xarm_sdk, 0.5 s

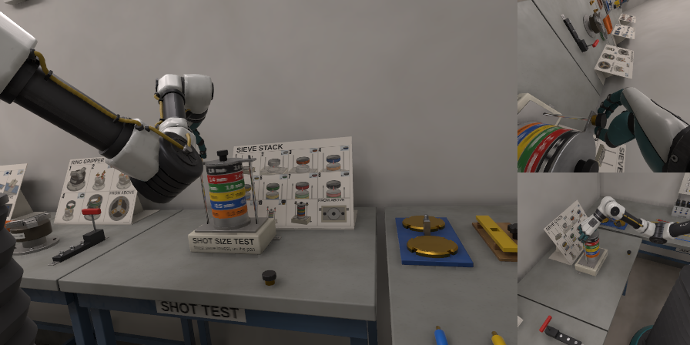R 569 -394 273, 47 -29 -83, 53 85 0, 22, tips 15 28 124, 24 66 125, 6 65 125, -10 40 60, -21 40 55. Base. Camera -421 -513 367, 98 -5 -17, -7 -99 -11
arm.set_servo_cartesian([569.3, -393.9, 273.4, -180.0, 33.4, 148.2])
arm.set_gripper_position(199)
arm.move_thumb(14.6, 28.3, 123.8)
arm.move_index(24.4, 66.1, 124.8)
arm.move_middle(6.5, 65.4, 124.6)
arm.move_ring(-9.5, 39.9, 59.8)
arm.move_little(-20.9, 39.7, 54.5)
base.move(0.0, 0.0, 0.0)

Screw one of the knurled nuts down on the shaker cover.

arm.set_servo_cartesian([571.8, -391.7, 273.8, -180.0, 33.8, 102.4])
arm.set_gripper_position(69)
arm.move_thumb(17.9, 55.8, 113.4)
arm.move_index(22.0, 52.5, 120.7)
arm.move_middle(6.0, 52.1, 119.5)
arm.move_ring(-10.0, 41.3, 57.1)
arm.move_little(-21.2, 40.9, 51.5)
base.move(-0.1, 0.1, 0.0)
